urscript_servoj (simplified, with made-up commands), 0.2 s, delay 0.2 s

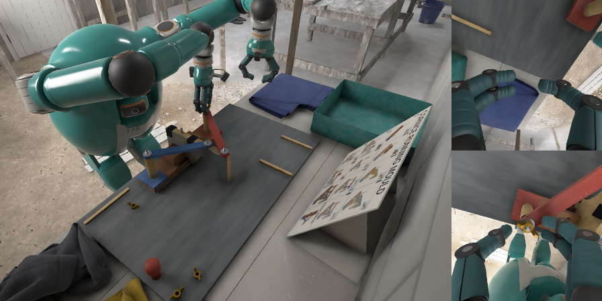R joints 137 21 -78 98 -72 85 -4, 325 139 154, 0 -1 -100, 36 -93 0, 42, tips 0 -30 146, 12 29 146, -12 29 147. L joints 113 96 -65 117 -69 98 -109, 428 305 204, 0 -1 -100, -94 -35 1, 28, tips 0 24 129, 12 -22 131, -12 -22 131. Torso joints 376. Base. Camera 871 -473 686, -45 59 -67, 81 59 -2
right: servoj([2.3885, 0.3591, -1.3649, 1.7183, -1.2484, 1.4765, -0.0729])
right: rq_move(169)
right: set_thumb([0.000, -0.030, 0.146])
right: set_index([0.012, 0.029, 0.146])
right: set_middle([-0.012, 0.029, 0.147])
left: servoj([1.9784, 1.6675, -1.1311, 2.0421, -1.2029, 1.7100, -1.9007])
left: rq_move(198)
left: set_thumb([0.000, 0.024, 0.129])
left: set_index([0.012, -0.022, 0.131])
left: set_middle([-0.012, -0.022, 0.131])
set_torso([0.376])
set_base([0.000, 0.000, 0.0000])

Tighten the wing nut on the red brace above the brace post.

right: servoj([2.3217, 0.3422, -1.3046, 1.7247, -1.3063, 1.5354, -0.7112])
right: rq_move(187)
right: set_thumb([0.000, -0.025, 0.146])
right: set_index([0.012, 0.024, 0.146])
right: set_middle([-0.012, 0.024, 0.147])
left: rq_move(197)
left: set_thumb([0.000, 0.023, 0.129])
set_base([0.000, 0.000, -0.0001])
